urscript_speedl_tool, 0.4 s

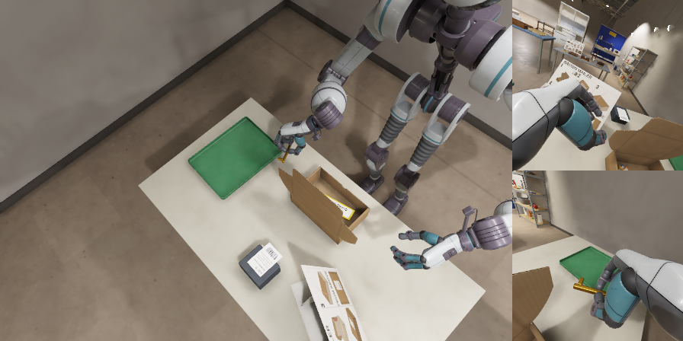R -7 1345 795, -21 93 -30, -89 -5 46, 0, tips 24 42 133, 27 67 136, 9 56 78. L 339 1210 356, -70 57 44, 54 1 84, 32, tips 21 -32 153, 30 -84 155, 6 -85 154. Base. Camera 2291, -9 88 47, 100 10 0

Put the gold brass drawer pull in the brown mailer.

speedl(in_tool([0.082, -0.259, -0.003, 0.10, -0.03, -0.21]), a=5) # right
rq_move(254) # right
set_thumb([0.000, 0.000, 0.000]) # right
set_index([0.000, 0.000, 0.000]) # right
set_middle([0.000, 0.000, 0.000]) # right
speedl(in_tool([0.000, 0.000, 0.000, 0.00, 0.00, 0.00]), a=5) # left
rq_move(186) # left
set_thumb([0.000, 0.000, 0.000]) # left
set_index([0.000, 0.000, 0.000]) # left
set_middle([0.000, 0.000, 0.000]) # left
set_base([0.000, 0.000, 0.000])
